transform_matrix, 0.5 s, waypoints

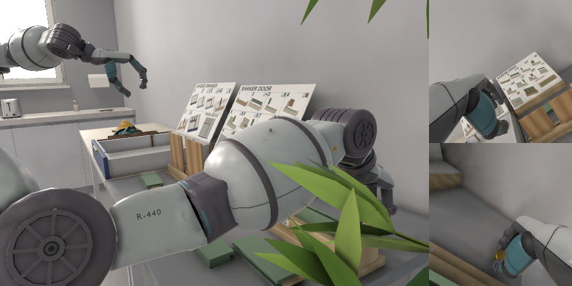R 879 -384 31, 1 0 -100, 100 0 1, 20, tips 21 35 153, 30 76 155, 5 75 154. L 575 298 335, 43 1 -90, -90 0 -43, 40, tips 21 -28 153, 30 -88 155, 6 -88 154. Base. Camera 347 -731 342, 45 87 -21, 88 -47 -4
right matrix: -0.001 1.000 0.007 0.879 1.000 0.001 0.002 -0.384 0.002 0.007 -1.000 0.031; gripper: 0.020; thumb: 0.021 0.035 0.153; index: 0.030 0.076 0.155; middle: 0.005 0.075 0.154
left matrix: 0.002 -0.905 0.426 0.575 -1.000 0.002 0.009 0.298 -0.009 -0.426 -0.905 0.335; gripper: 0.040; thumb: 0.021 -0.028 0.153; index: 0.030 -0.088 0.155; middle: 0.006 -0.088 0.154
base: 0.000 0.000 0.000

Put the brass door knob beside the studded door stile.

right matrix: -0.008 1.000 0.002 0.875 1.000 0.008 -0.001 -0.382 -0.001 0.002 -1.000 0.066; gripper: 0.005; thumb: 0.022 0.047 0.150; index: 0.030 0.067 0.152; middle: 0.006 0.072 0.153
left matrix: 0.002 -0.905 0.425 0.576 -1.000 0.002 0.009 0.298 -0.009 -0.425 -0.905 0.335
